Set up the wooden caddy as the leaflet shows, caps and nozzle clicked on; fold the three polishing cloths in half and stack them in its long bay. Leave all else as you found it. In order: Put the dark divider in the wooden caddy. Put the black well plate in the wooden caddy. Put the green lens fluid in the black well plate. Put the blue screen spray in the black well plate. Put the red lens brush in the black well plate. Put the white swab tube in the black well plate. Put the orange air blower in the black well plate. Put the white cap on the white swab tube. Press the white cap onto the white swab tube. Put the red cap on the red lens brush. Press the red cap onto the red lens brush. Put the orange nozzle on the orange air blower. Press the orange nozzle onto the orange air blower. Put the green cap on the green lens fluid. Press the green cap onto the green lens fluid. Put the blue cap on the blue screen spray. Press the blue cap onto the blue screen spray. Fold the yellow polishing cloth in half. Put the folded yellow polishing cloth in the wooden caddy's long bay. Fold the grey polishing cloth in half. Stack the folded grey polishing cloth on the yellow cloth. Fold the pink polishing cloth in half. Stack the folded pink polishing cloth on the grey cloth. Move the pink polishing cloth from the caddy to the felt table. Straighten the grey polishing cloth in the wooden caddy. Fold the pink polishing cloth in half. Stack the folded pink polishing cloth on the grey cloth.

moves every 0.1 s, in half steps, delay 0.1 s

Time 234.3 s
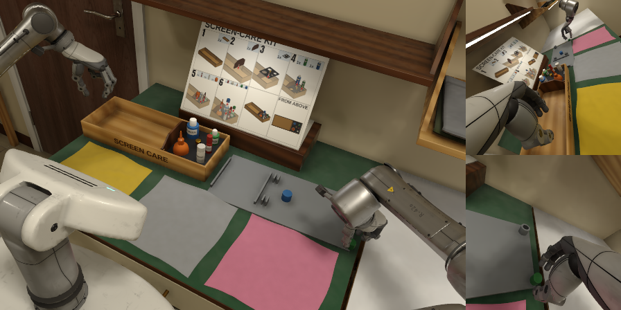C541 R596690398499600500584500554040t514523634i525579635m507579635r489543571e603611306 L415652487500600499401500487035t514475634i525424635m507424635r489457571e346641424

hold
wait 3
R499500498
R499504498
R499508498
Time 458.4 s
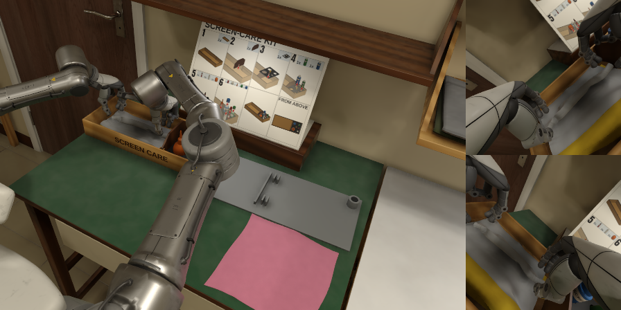C541 R462684493500600500527500596030t515528634i525575635m507573635r489544571e502622395 L419683513500600500444500417029t515472634i525427635m507426635r489457571e334652441

Rt500505499i500497500m500497500r500500499
Rt500502499i500500501m500499500r500500501 Lt500499500i500501500m500501500
R501502496t501503500i500497500m500496500 L501500496t501496500i500505500m500504500
R500506494i500495500r500500501 L501506496502500499500m500504500
R499510492i500498499m500499500 L499510496t499500500i500501500m500500501
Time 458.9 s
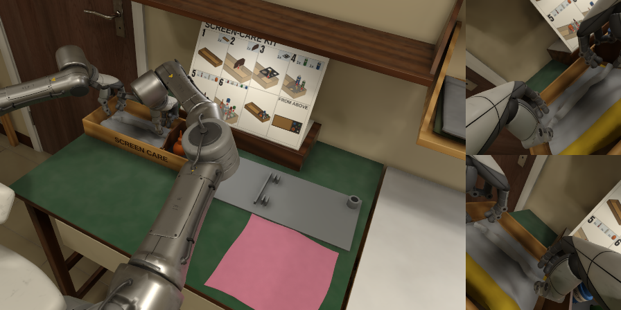C541 R462684493500600500527500596024t515531634i526573635m507570635r489543572e502622395 L419684512500600500444500417024t515470634i525429635m507429635r489457571e334653440

R499514492502500499500t500506499i500496499m499497499r500500498 L499514496t500496499i500502499m500502499r500500499
R499516492t500501500i500498500m500499500r500500499 L501516496502500499500t500501500i500501500m500501500r500500501
R499518492t500503499m500498500 L501518496t499500500i500501500r500500501
R497516492502500499500t500498501i500502501m500501501r500500501 L500516494t500496499i500502499m500503499r500500499
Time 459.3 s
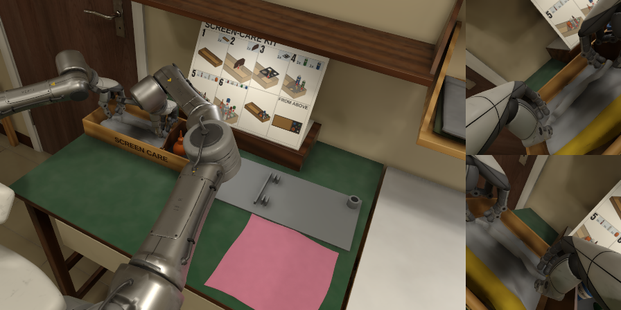C541 R461687492501600501527499596018t516535634i526569635m507568635r489544570e503623395 L419687512500600501444501417020t516468634i525432635m507431635r489457571e333655440

R497516492i500500501 L501516496t501489497i499505498m500506498r500500497
R500514494 L501514496502500499500t501487497i499506499m500506498r500500497
R501512496t500499500i500499500 L501512497t500491498r500500497
R501508497 L499508498t498508503i501495502m500497502r500500502
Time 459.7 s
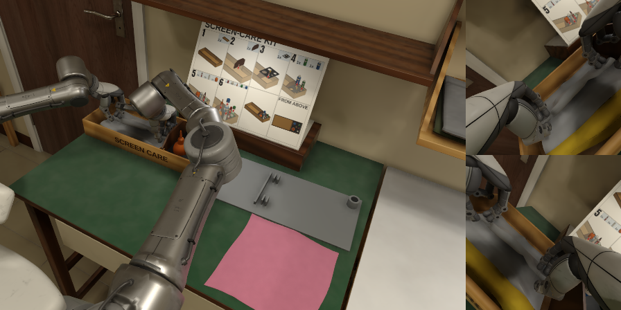C541 R461691491501600501527498596020t516533634i526569636m507569635r489544571e503625395 L419691512501600502444502417005t517458631i524437634m507436633r489457569e332657439

R501506497 L499506498m500495502r500500503
R501504497 L501504497i501495501m500495502
L501502497
R501500497
